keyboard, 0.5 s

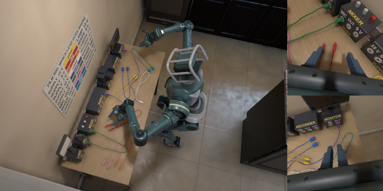R 3 1448 1219, -59 79 16, 26 0 97, 12. L -213 1569 590, -63 70 -34, -48 -1 87, 64. Base. Camera 2429, 2 89 45, 100 -2 0

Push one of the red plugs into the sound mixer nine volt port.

L> a19 f27 s9 x38 B -1 1 0.0
